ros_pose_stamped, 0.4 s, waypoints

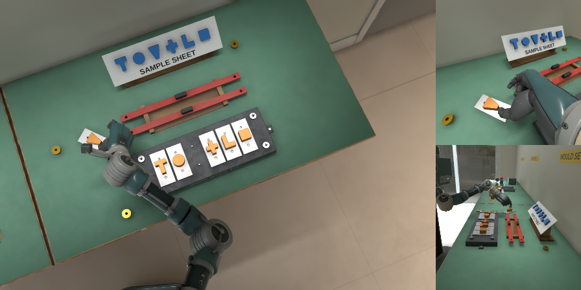R 660 28 85, 24 53 -81, 91 -41 0, 34, tips 15 13 124, 15 80 125, 6 44 74, -10 40 66, -21 39 60. Base. Camera 213 -291 1485, 27 -2 -96, -7 -100 0
pose: {position: {x: 0.6603, y: 0.0282, z: 0.0855}, orientation: {x: -0.800, y: -0.515, z: -0.259, w: 0.165}}
gripper: {position: 0.0344}
thumb: {thumb_x: 0.0152, thumb_y: 0.0126, thumb_z: 0.1244}
index: {index_x: 0.0154, index_y: 0.0805, index_z: 0.1255}
middle: {middle_x: 0.0062, middle_y: 0.0437, middle_z: 0.0738}
ring: {ring_x: -0.0100, ring_y: 0.0400, ring_z: 0.0660}
little: {little_x: -0.0214, little_y: 0.0391, little_z: 0.0596}
base: {forward: 0.0000, left: 0.0000, turn_left: 0.000}

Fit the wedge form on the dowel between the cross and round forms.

pose: {position: {x: 0.6643, y: 0.0703, z: 0.0588}, orientation: {x: -0.816, y: -0.477, z: -0.283, w: 0.164}}
gripper: {position: 0.0347}
thumb: {thumb_x: 0.0151, thumb_y: 0.0125, thumb_z: 0.1243}
index: {index_x: 0.0145, index_y: 0.0798, index_z: 0.1255}
middle: {middle_x: 0.0062, middle_y: 0.0438, middle_z: 0.0739}
ring: {ring_x: -0.0101, ring_y: 0.0399, ring_z: 0.0658}
little: {little_x: -0.0213, little_y: 0.0387, little_z: 0.0599}
base: {forward: 0.0001, left: 0.0000, turn_left: 0.000}
